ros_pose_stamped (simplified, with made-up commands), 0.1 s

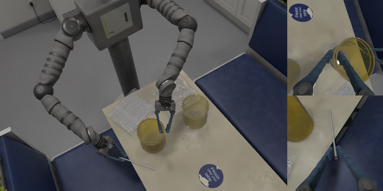R 635 -364 760, 48 36 -80, 60 -80 0, 8. L 681 -108 884, 42 -39 -82, -45 -87 19, 16. Camera 1215 -394 2092, -53 21 -82, 53 84 -13
right_pose: {position: {x: 0.6347, y: -0.3641, z: 0.7599}, orientation: {x: -0.901, y: -0.298, z: -0.299, w: 0.099}}
right_gripper: {position: 0.0079}
left_pose: {position: {x: 0.6812, y: -0.1082, z: 0.8841}, orientation: {x: 0.933, y: -0.198, z: 0.257, w: 0.157}}
left_gripper: {position: 0.0164}

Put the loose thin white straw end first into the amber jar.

right_pose: {position: {x: 0.6349, y: -0.3640, z: 0.7601}, orientation: {x: -0.901, y: -0.297, z: -0.299, w: 0.100}}
right_gripper: {position: 0.0089}
left_pose: {position: {x: 0.6813, y: -0.1082, z: 0.8845}, orientation: {x: 0.933, y: -0.198, z: 0.257, w: 0.156}}
left_gripper: {position: 0.0360}
